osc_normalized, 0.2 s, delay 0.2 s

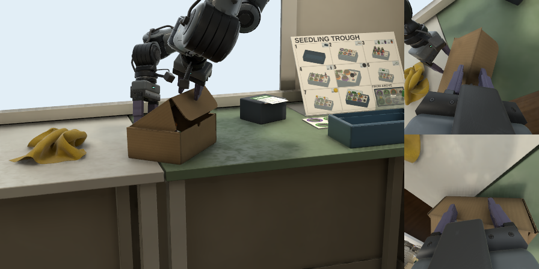R 460 -32 69, -9 35 -93, -11 -93 -34, 74. L 306 -1 181, 30 -58 -76, -93 -1 -36, 38. Base. Camera -260 1592 521, 31 -91 -27, -95 -31 -2

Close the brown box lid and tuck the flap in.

[-0.037, 0.008, 0.001, 0.000, 0.000, 0.000, -0.58, 0.000, 0.000, 0.000, 0.000, 0.000, 0.000, 0.21, 0.000, 0.000, 0.000]
